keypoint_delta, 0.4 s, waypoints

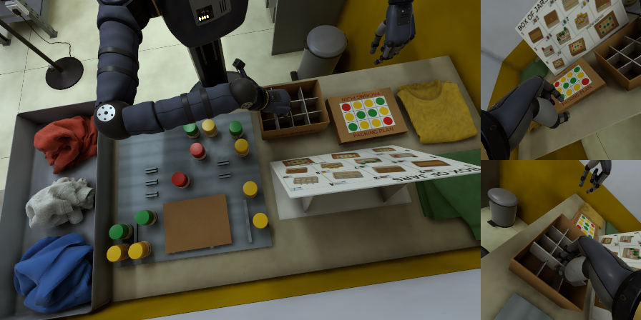R 77 666 368, 2 100 8, 96 -4 29, 0, tips 16 42 123, 21 56 125, 4 54 122, -10 40 66, -22 39 59. L 383 580 495, 0 100 0, -16 0 99, 13, tips 15 -27 124, 15 -66 125, 7 -44 74, -10 -40 66, -22 -39 59. Base. Camera 733, -5 96 28, 100 6 0

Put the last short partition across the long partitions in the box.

R499522500t501514494i499495498m500495498r500500500l500500500 L500500500t500500500i499500500m500500500r500500500l500500500 B500500500
